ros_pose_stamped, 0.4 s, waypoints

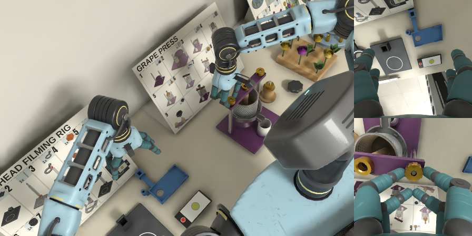R 449 -90 208, -1 0 -100, -38 93 0, 24, tips 17 -19 130, 19 22 131, -19 6 126, -19 -8 126. L 401 256 253, 0 0 -100, 0 -100 0, 112, tips 19 66 131, 19 -66 131, -19 -66 131, -19 66 131. Base. Camera -52 271 1014, 53 -20 -82, -51 -85 -13
right_pose: {position: {x: 0.4494, y: -0.0903, z: 0.2076}, orientation: {x: 0.191, y: -0.982, z: 0.000, w: 0.003}}
right_gripper: {position: 0.0243}
right_thumb: {thumb_x: 0.0174, thumb_y: -0.0189, thumb_z: 0.1302}
right_index: {index_x: 0.0186, index_y: 0.0215, index_z: 0.1311}
right_middle: {middle_x: -0.0186, middle_y: 0.0063, middle_z: 0.1256}
right_ring: {ring_x: -0.0186, ring_y: -0.0078, ring_z: 0.1262}
left_pose: {position: {x: 0.4007, y: 0.2556, z: 0.2531}, orientation: {x: 1.000, y: 0.000, z: -0.001, w: 0.001}}
left_gripper: {position: 0.1117}
left_thumb: {thumb_x: 0.0186, thumb_y: 0.0661, thumb_z: 0.1310}
left_index: {index_x: 0.0186, index_y: -0.0661, index_z: 0.1310}
left_middle: {middle_x: -0.0186, middle_y: -0.0661, middle_z: 0.1310}
left_ring: {ring_x: -0.0186, ring_y: 0.0661, ring_z: 0.1310}
base: {forward: 0.0000, left: 0.0000, turn_left: 0.000}

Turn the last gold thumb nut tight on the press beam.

right_pose: {position: {x: 0.4492, y: -0.0912, z: 0.2162}, orientation: {x: 0.194, y: -0.981, z: 0.000, w: 0.003}}
right_gripper: {position: 0.0345}
right_thumb: {thumb_x: 0.0186, thumb_y: -0.0249, thumb_z: 0.1311}
right_index: {index_x: 0.0186, index_y: 0.0248, index_z: 0.1309}
right_middle: {middle_x: -0.0186, middle_y: 0.0227, middle_z: 0.1299}
right_ring: {ring_x: -0.0186, ring_y: -0.0230, ring_z: 0.1305}
left_pose: {position: {x: 0.4008, y: 0.2554, z: 0.2532}, orientation: {x: 1.000, y: 0.000, z: -0.001, w: 0.000}}
base: {forward: 0.0001, left: 0.0000, turn_left: 0.000}
